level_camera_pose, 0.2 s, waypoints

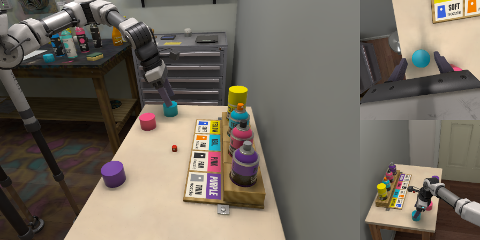R -55 333 694, 35 94 -2, -6 0 -100, 70. Camera 1248, -3 52 85, 100 6 0
R486583424535594498494500400070

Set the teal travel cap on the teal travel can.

R486585424
